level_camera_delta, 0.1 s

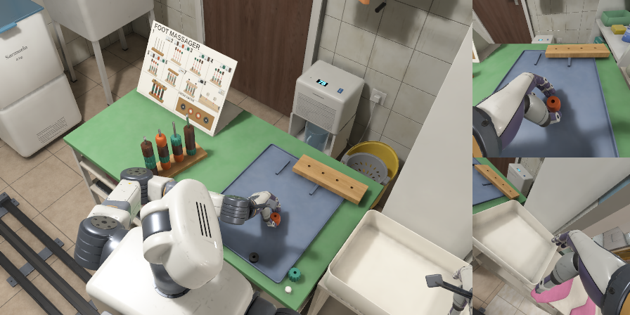R 485 914 371, 0 100 0, 48 0 88, 96, tips 15 -12 123, 21 106 124, 4 106 125, -13 107 122, -28 104 102. L 125 1143 729, 49 87 -9, -18 0 -98, 41, tips 15 -19 124, 23 -74 125, 6 -74 125, -10 -40 66, -21 -39 59. Base. Camera 1186, 0 76 65, 100 0 0

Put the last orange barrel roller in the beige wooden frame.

R500500500 L500506500500500500492t500496500i500505500m500504500r500500500l500500500 B500500500
